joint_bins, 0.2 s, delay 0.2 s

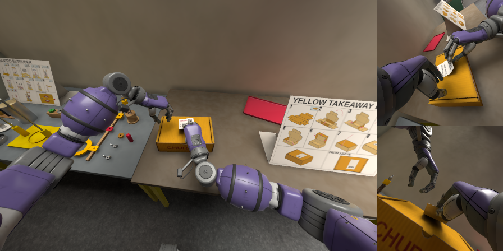R joints 61 25 -83 103 120 57 -80, 518 67 897, 79 30 -54, 50 19 84, 0, tips 15 41 123, 21 50 125, 2 51 124, -12 43 120. L joints 62 39 -27 96 74 -78 -35, 532 170 923, 3 -5 -100, -46 89 -6, 24, tips 15 -27 124, 21 -67 125, 4 -67 125, -12 -67 121. Torso joints 439. Base. Head 7 48. Camera 161 10 1320, 66 8 -75, 13 -99 0

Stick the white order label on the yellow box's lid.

127 129 128 129 129 128 127 0 128 128 128 128 128 128 128 128 128 128 127 128 133 124 125 121 126 127 126 67 128 128 128 128 128 128 128 128 128 128 128 128 128 128 128 128 128 128
